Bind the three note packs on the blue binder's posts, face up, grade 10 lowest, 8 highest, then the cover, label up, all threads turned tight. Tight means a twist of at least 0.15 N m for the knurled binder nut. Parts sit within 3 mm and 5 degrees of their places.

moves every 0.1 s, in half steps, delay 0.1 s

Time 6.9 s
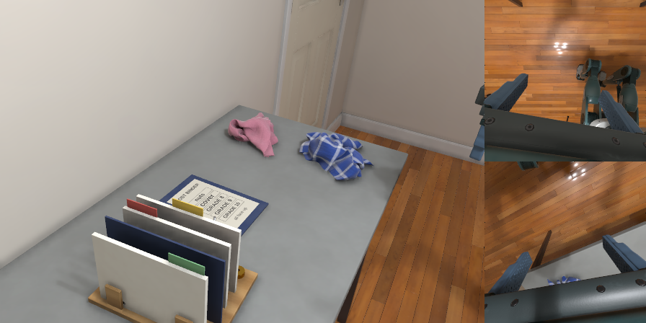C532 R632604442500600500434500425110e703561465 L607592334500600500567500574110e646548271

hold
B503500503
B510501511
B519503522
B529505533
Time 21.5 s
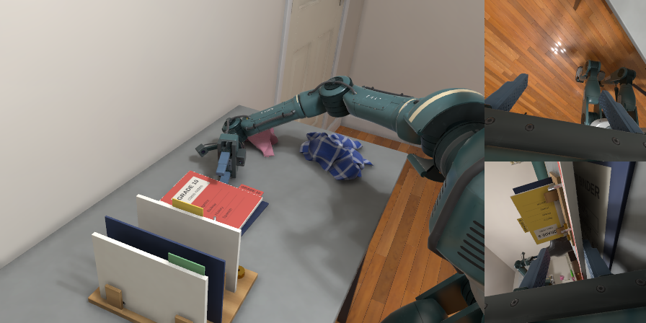C532 R497651466486517402507598516050e569605504 L564592279500600500493500600110e636548263

R506498532517498506500
R504486535521496511478
R503460530527494524500
R499434516532490539500
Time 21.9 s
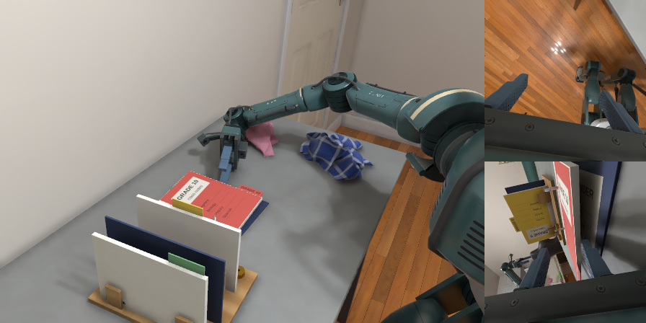C532 R498650473486530406500595531045e573600507 L564592279500600500493500600110e636548263

R496420491538484552500
R492414467542480561500
R491414450544474565500
R490422440548468563500
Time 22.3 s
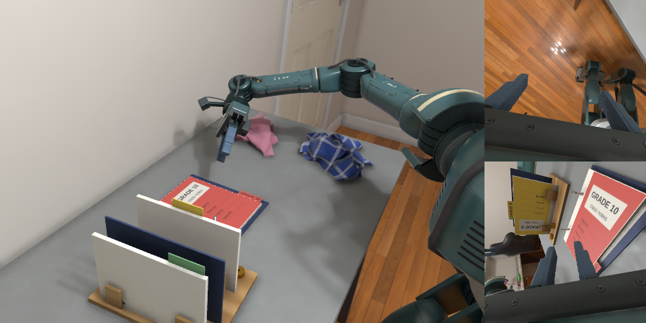C532 R497632469481550416459574553028e583593511 L564592279500600500493500600110e636548263

R487430431550464559500
R486436423550462557500e480472490
R487440419549458554500e466468486
R488444417549456549500e454464479
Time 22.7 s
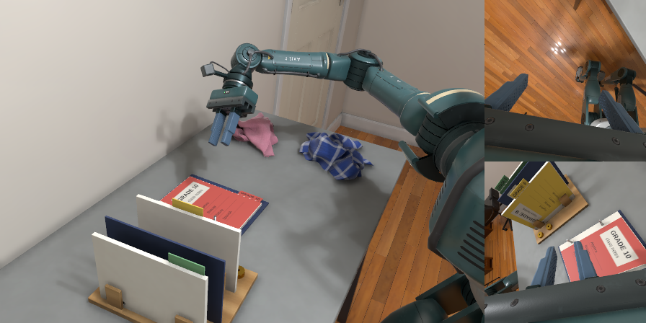C532 R494617454475569432420525555028e579588510 L564592279500600500493500600110e636548263

R487452414553452544500
R485458413555450541500
R487462412555448536500
R488466413553446533500
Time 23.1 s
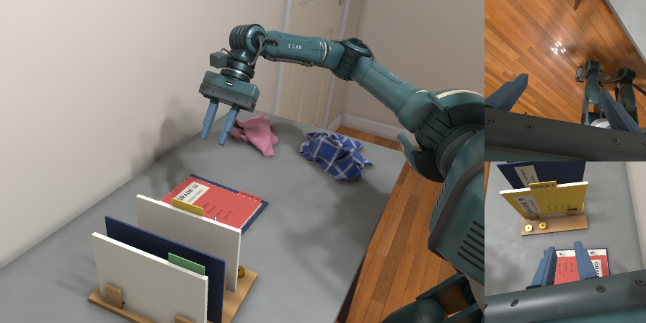C532 R491606435471584454405479522028e565578501 L564592279500600500493500600110e636548263

R489472415554442527500
R488480417556440523500e434440417
R488490417557440519500
R489498423555440513500
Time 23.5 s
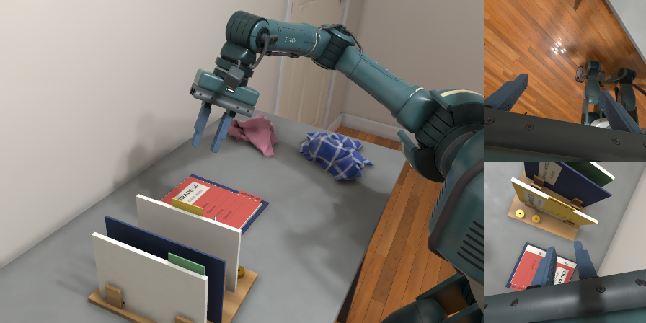C532 R489601416469592477413463468028e550566484 L564592279500600500493500600110e636548263

R491514431554438508500
R493526439553438505500
R496538453551444501500
R497544467543454499500
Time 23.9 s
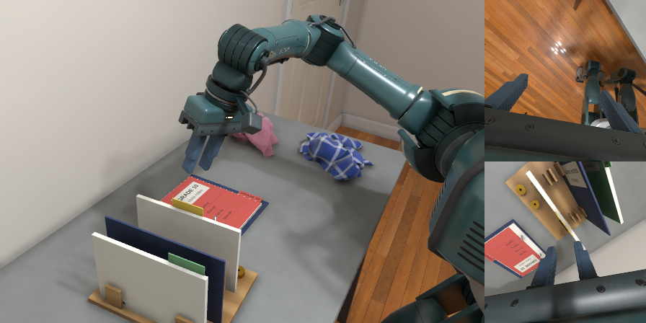C532 R487605402469595502441482421028e541561464 L564592279500600500493500600110e636548263

R497540482528468496500
R499528494515482498500
R500512500507492500500
hold
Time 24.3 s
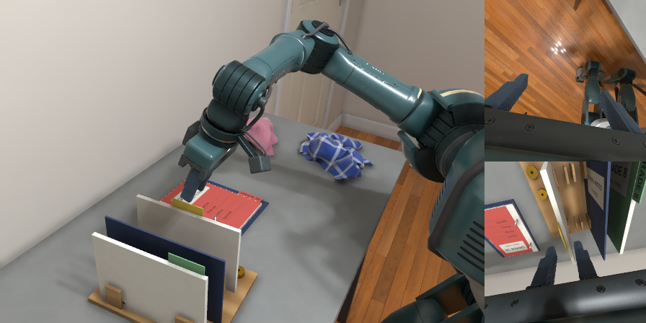C532 R487612399469594514459500409028e538562458 L564592279500600500493500600110e636548263

hold
R500500500
R500502500
R498510499
R497520501
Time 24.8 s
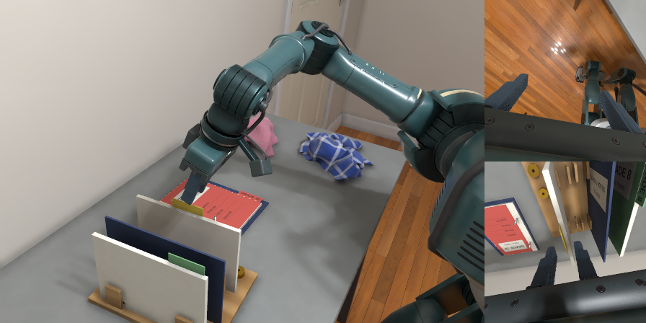C532 R487613399469594514459500409028e538563458 L564592279500600500493500600110e636548263

R494534501
R492544502e496512502
R492548502
R494544501
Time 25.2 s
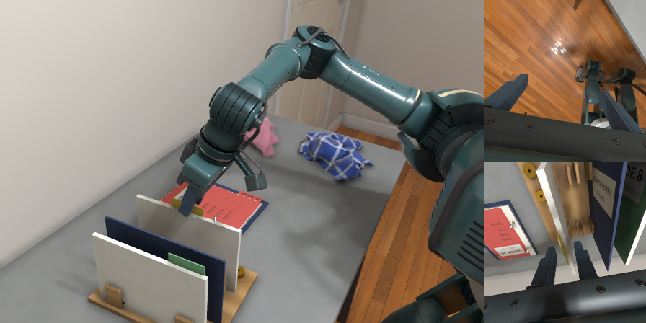C532 R485622399469594514459500409028e537566458 L564592279500600500493500600110e636548263

R496538502
R495530504
R496520502
R497512501
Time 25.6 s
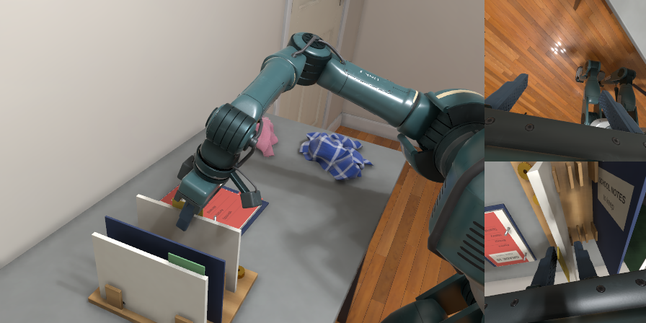C532 R484628400469594514459500409028e536569459 L564592279500600500493500600110e636548263

hold
R500502500
R500500500500500500472
hold
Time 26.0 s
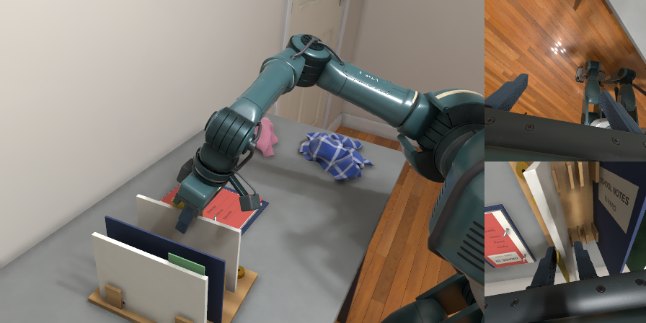C532 R484629400469594514459500409028e536569458 L564592279500600500493500600110e636548263

hold
hold
hold
hold
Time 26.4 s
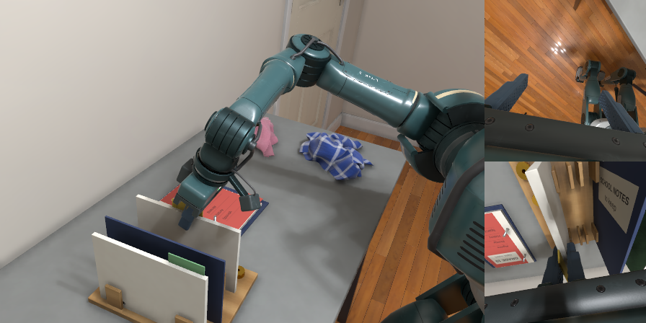C532 R484629400469594514459500409008e536569458 L564592279500600500493500600110e636548263

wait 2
R500494500
R500484500
R500462500
R500440500
R500420500497502501500
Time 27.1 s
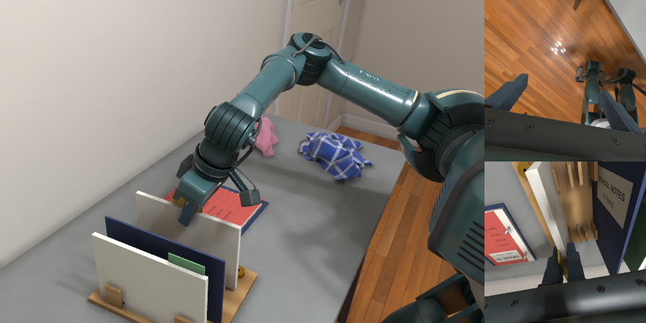C532 R484624400469594514459500409008e537566458 L564592279500600500493500600110e636548263

R502408501493506500500
R503406507483516504500
R503412514474528505500
R506428525462540505500
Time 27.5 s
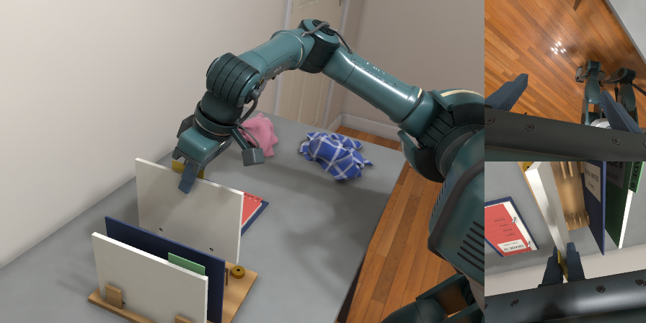C532 R484605401468594509451492413008e541560462 L564592279500600500493500600110e636548263

R506444532454548502500
R506462539451550500500e533506572
R507474542451550496500e535514573
R509486546451550491500e536526574
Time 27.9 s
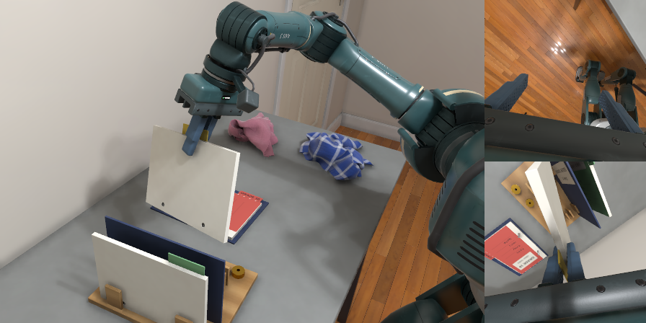C532 R486594408467594488425466443008e547561476 L564592279500600500493500600110e636548263

R510492549449550487500e539532574
R508500552450548486500
R510506553451546481500
R510512553451544477500
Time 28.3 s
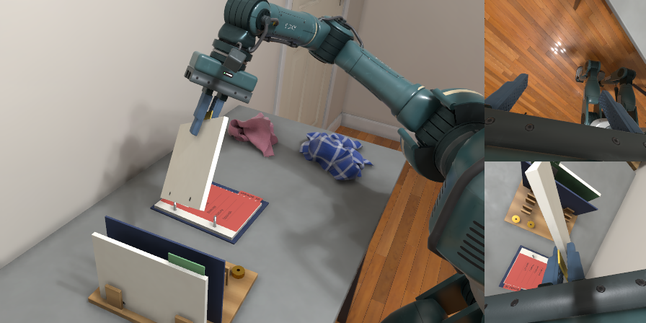C532 R488593419467588465409461488008e556569491 L564592279500600500493500600110e636548263

R510514553452544475500
R511518554451542472500
R511522554451540469500
R510528556453538466500
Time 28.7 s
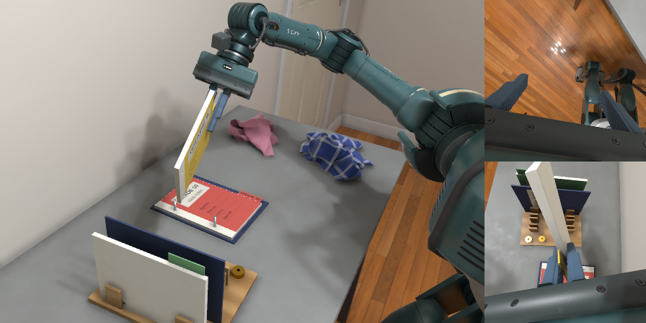C532 R490596430469577445406484530008e567579503 L564592279500600500493500600110e636548263

R510532556453536462500
R510534556453534459500
R511536554454532457500
R511542554455528455500
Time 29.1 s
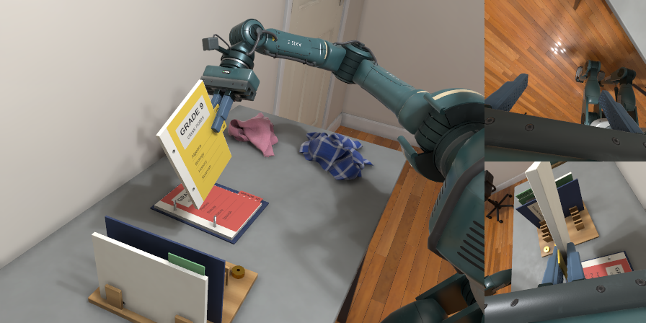C532 R492604442472563427419526553008e577587509 L564592279500600500493500600110e636548263

R511546554456526454500
R511550551458522450500
R510554549457520448500
R509560546458518446500
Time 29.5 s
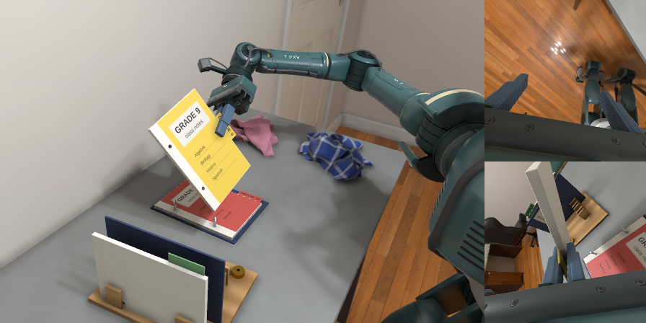C532 R494614454477545414446568550008e582592511 L564592279500600500493500600110e636548263

R510566544458514446500
R510574537459510444500
R509580531463508446500e465522488
R507578523469504455500
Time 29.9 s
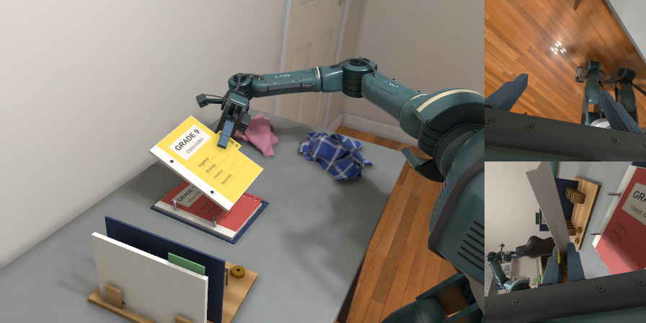C532 R497630463483525405486595528008e578597509 L564592279500600500493500600110e636548263

R503568514476502466500
R502550504487500480500
R502530501495500492500
R500510500
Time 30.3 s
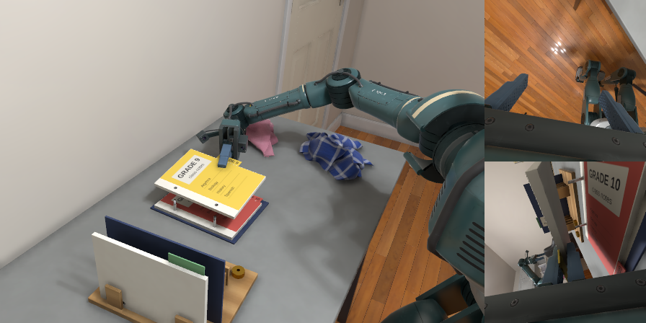C532 R498643465486515402508599514008e572602506 L564592279500600500493500600110e636548263

R500502500
hold
hold
R498502499
R498506499497500501500
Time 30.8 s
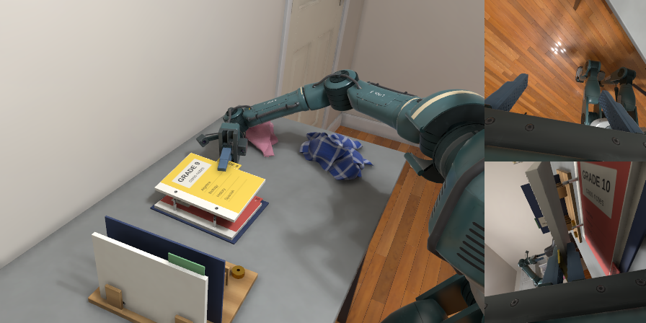C532 R498644465486515402508599514008e571602506 L564592279500600500493500600110e636548263

R498510499
R499514497
R498514499499502502500
R500512500
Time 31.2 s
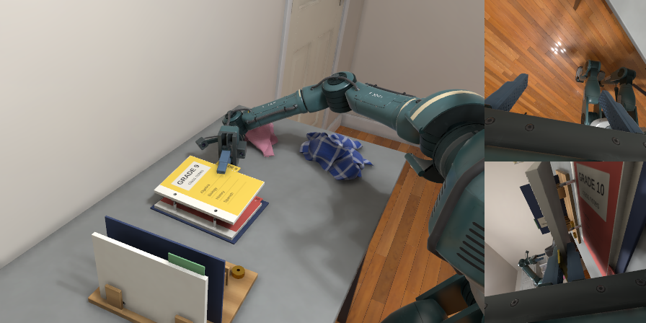C532 R497646465486514402507599513008e570604505 L564592279500600500493500600110e636548263

R500512500
R500512500
R500514500
R500512500
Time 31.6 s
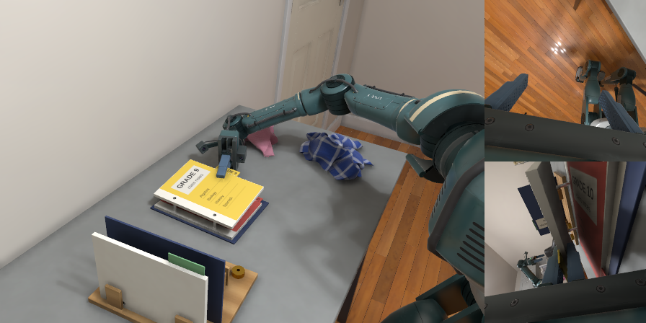C532 R497649465485514402507599513008e569605504 L564592279500600500493500600110e636548263

R500510500501500498500
hold
R500504500
hold
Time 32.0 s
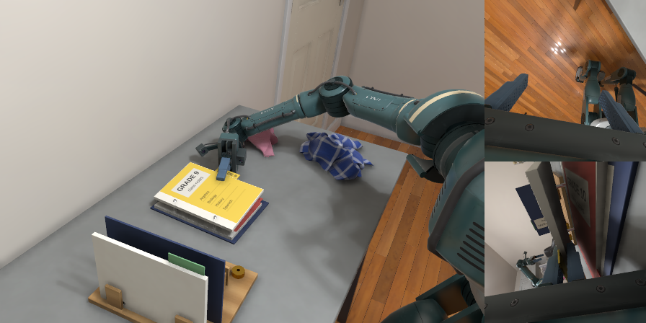C532 R497651465486513402507599512008e569606504 L564592279500600500493500600110e636548263

hold
hold
R500500500
R500498500
R500494500501500498500
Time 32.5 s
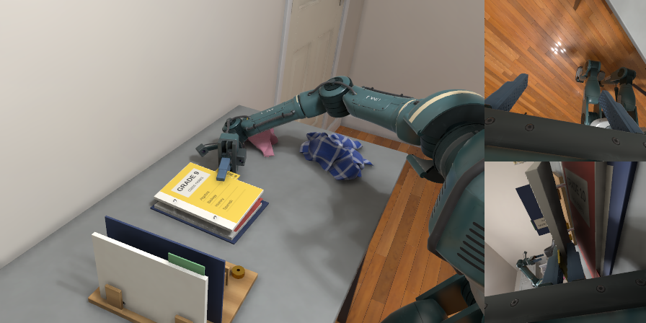C532 R497651465486514402507599513008e569606504 L564592279500600500493500600110e636549263

R500492500500500500500
hold
hold
hold
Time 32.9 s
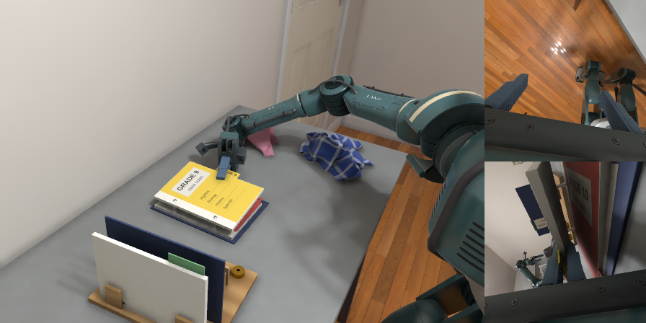C532 R497650465486514402507599513008e569605504 L564592279500600500493500600110e636549263

R498500499
hold
R501502498
hold
hold
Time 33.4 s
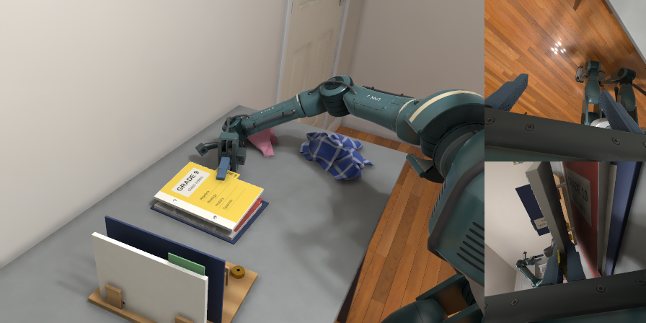C532 R497650465486514402507599513008e569605504 L564592279500600500493500600110e636548263

R500502500
hold
R500504500
hold
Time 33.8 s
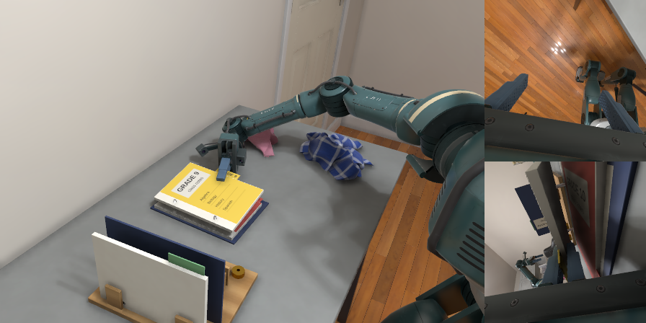C532 R497651465486514402507599513008e569606504 L564592279500600500493500600110e636548263

hold
hold
R500500500500500500529
hold
hold
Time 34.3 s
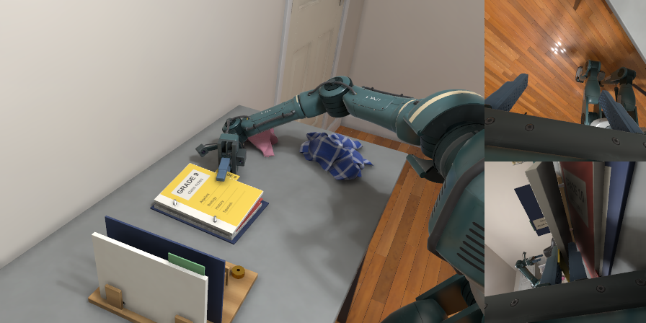C532 R497651465486514402507599513020e569606504 L564592279500600500493500600110e636548263

hold
hold
hold
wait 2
R501500506503500499500
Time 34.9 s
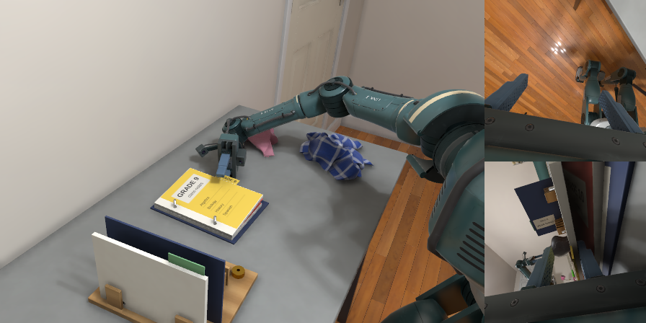C532 R497651465486514402507599513037e569606504 L564592279500600500493500600110e636548263

R501500510506500499500
R502500520509500501500
R504502528512498503500
R505502534512498503500
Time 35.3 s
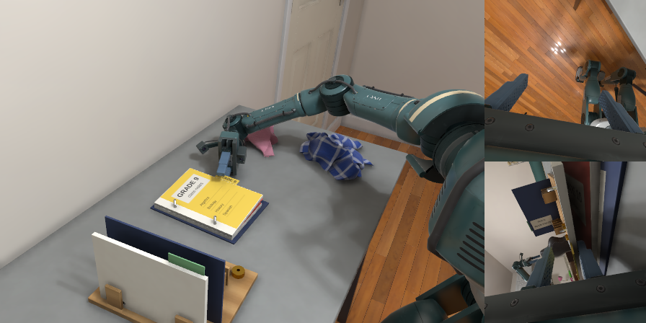C532 R498651469486520403506598519037e569605505 L564592279500600500493500600110e636548263

R507502535512500503500
R506494536514500504500
R504480535517498511491
R501456522525494525500
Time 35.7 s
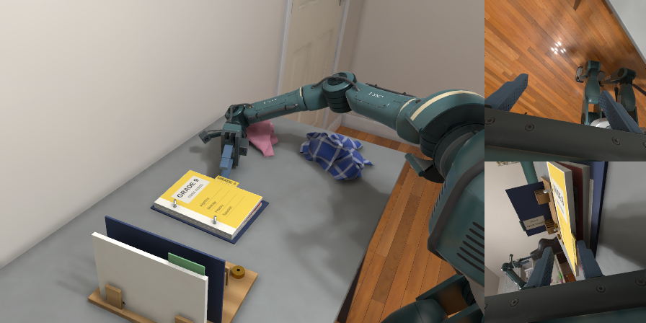C532 R499650476486530406502595530031e571602506 L564592279500600500493500600110e636548263

R496436500531488541500
R490422470539482555500
R484418446544476565500
R480422426548472567500e525470509
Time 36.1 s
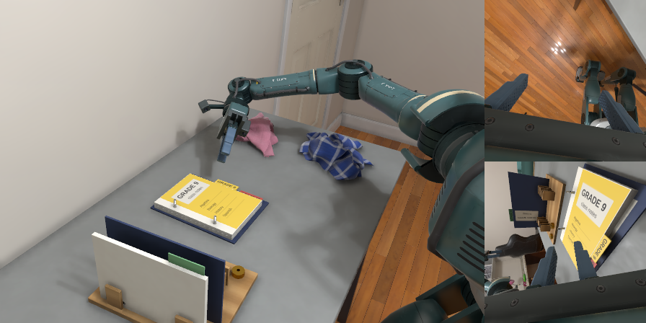C532 R497634471482549415463577552028e581594511 L564592279500600500493500600110e636548263

R480430415548468563500e504474500
R478438406550462559500e482470491
R477444401550460557500e465470485
R476448398550458552500
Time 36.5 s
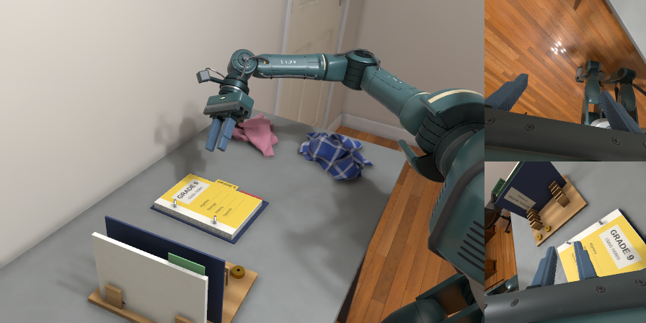C532 R492620452476569431422529556028e578588509 L564592279500600500493500600110e636548263

R477454396550454548500
R475458393551452543500
R475462393553450540500
R476466391553448535500
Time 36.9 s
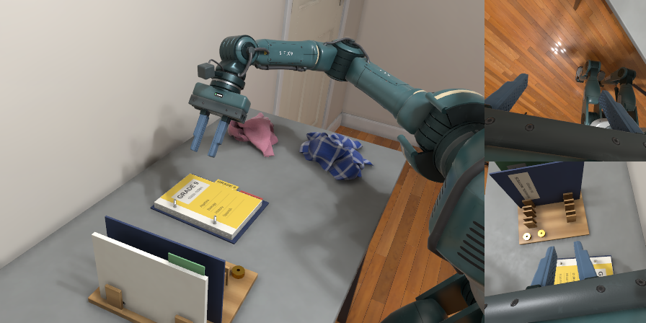C532 R486611429472583452405482525028e562579499 L564592279500600500493500600110e636548263

R476470391554446531500e419438407
R477474389554442527500e424436392
R477478389556440523500e430442377
R477484389557438519500e438450361
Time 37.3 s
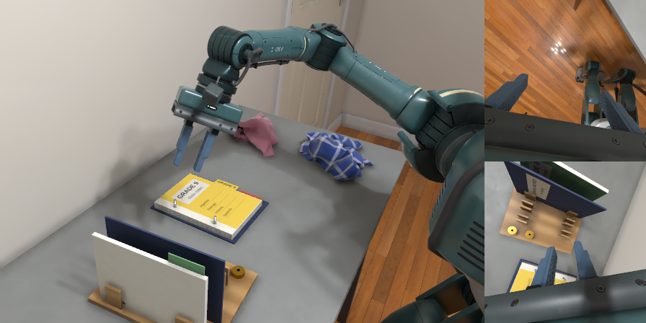C532 R481605405469592475411463472028e545566476 L564592279500600500493500600110e636548263

R476490391557438514500
R477500394557436507500
R480512400557436503500
R483528414549444500500
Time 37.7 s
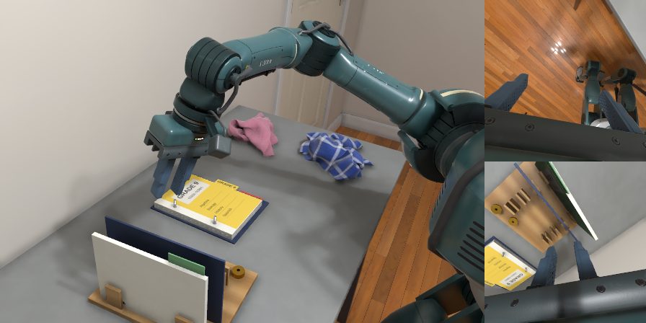C532 R476605382469595502439482423028e536561443 L564592279500600500493500600110e636548263

R487536431539454498500
R491534457524472499500
R496524476512486500500
R498512492
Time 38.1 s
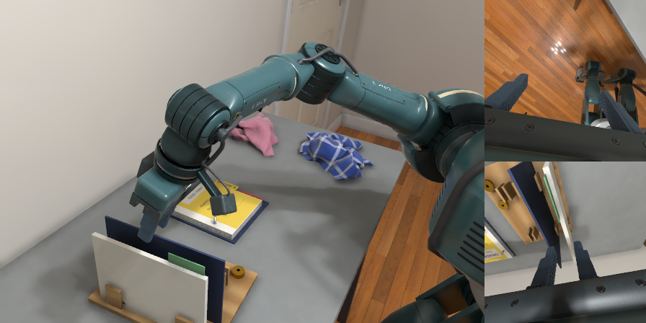C532 R474611372469594514459500409028e535565425 L564592279500600500493500600110e636548263

R499504497500498500500
hold
hold
R499510502
R497520501
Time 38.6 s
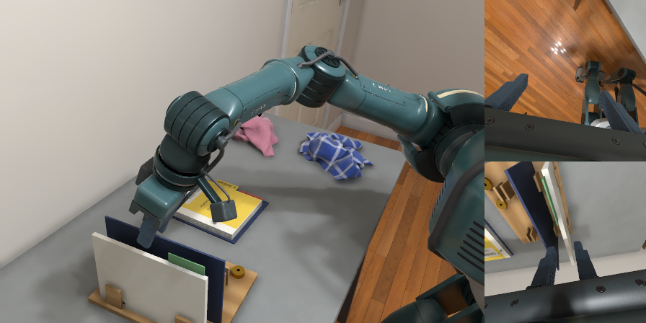C532 R474613371469594514459500409028e535565425 L564592279500600500493500600110e636548263

R494534501
R494544501
R495546504
R493544503
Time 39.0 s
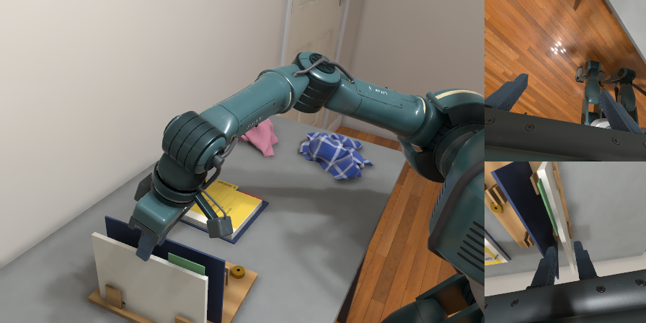C532 R473621372469594514459500409028e534569426 L564592279500600500493500600110e636548263

R493538503
R494530501
R497520501
R499512502
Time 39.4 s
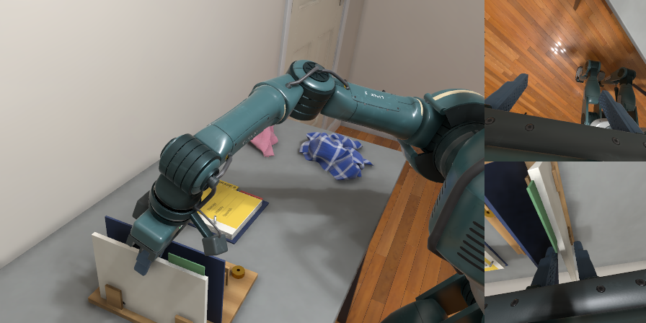C532 R472628372469594514459500409028e533572426 L564592279500600500493500600110e636548263

R500506500
hold
R500500500500502500472
hold
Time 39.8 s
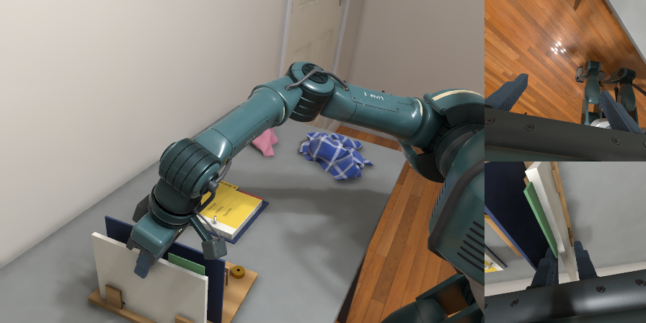C532 R472629372469594514459500409022e532573426 L564592279500600500493500600110e636548263

hold
hold
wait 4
R500494500
R500484500
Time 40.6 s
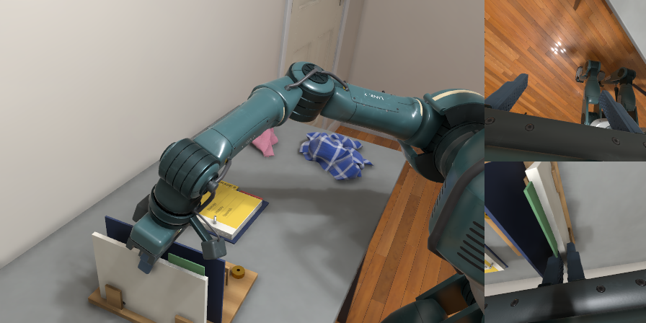C532 R472629372469594514459500409008e532573426 L564592279500600500493500600110e636548263

R500460500
R500438500
R501418498497502501500
R500404500494504501500
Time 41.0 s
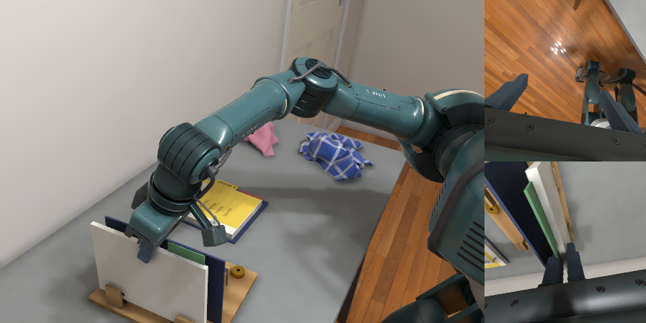C532 R472619372469594514458500409008e534568425 L564592279500600500493500600110e636548263

R501392503486514503500
R503390507476526504500
R506396518465538504500
R507408530456544503500
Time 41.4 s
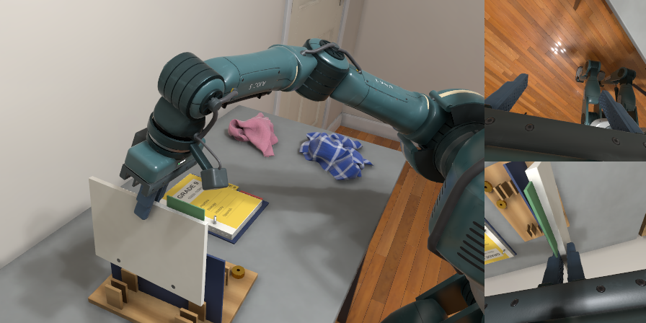C532 R472596373468595505446487417008e537559428 L564592279500600500493500600110e636548263

R511428542451548500500
R514448553451550496500e512482602
R514468561451552491500e515494608
R515480566451550488500
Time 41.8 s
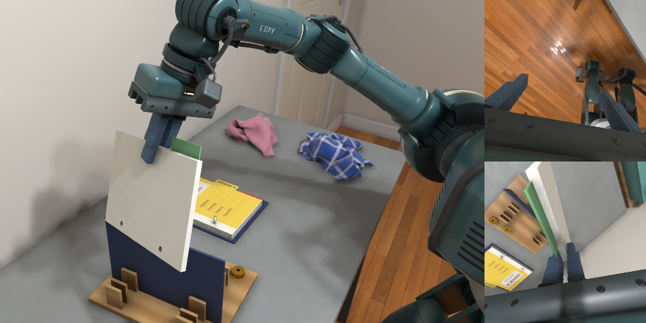C532 R475582383467593483421463451008e540555449 L564592279500600500493500600110e636548263

R518492570450550486500
R517504574449548483500
R519512575450546478500
R520518578450546474500
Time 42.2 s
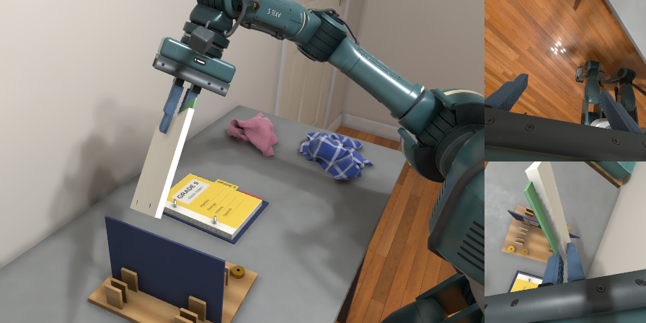C532 R478581398467586461407463498008e546562474 L564592279500600500493500600110e636548263

R520524581451544469500
R521532584452542468500
R521538584451538465500
R521542584452536463500e563554572
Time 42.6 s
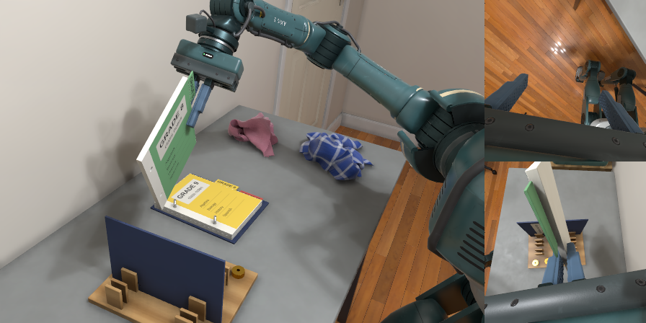C532 R483587416470575441408492537008e557575494 L564592279500600500493500600110e636548263

R519546583453534459500e565550562
R522550582454532457500
R522558582455530455500
R522562582455528451500
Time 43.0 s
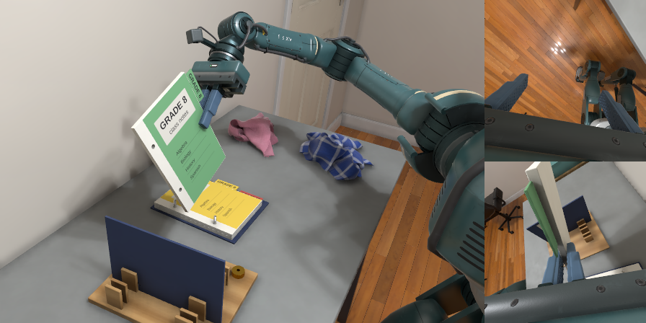C532 R488598434474559424424536554008e571586506 L564592279500600500493500600110e636548263

R521566579456524449500
R521572576457520448500
R520578574458516446500
R519584568458514446500
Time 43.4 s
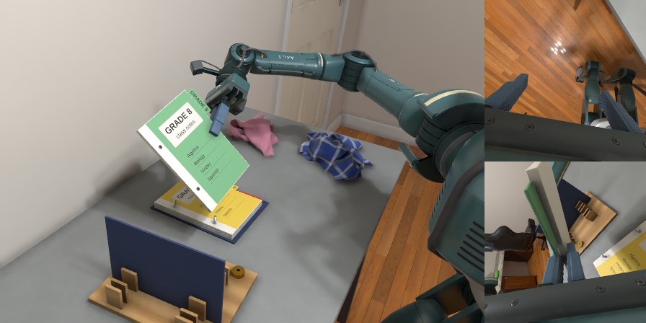C532 R492613451479541411456577546008e579593510 L564592279500600500493500600110e636548263

R518590558459512444500
R516594550461508445500
R514588535469506455500
R510578522479504466500e470524484
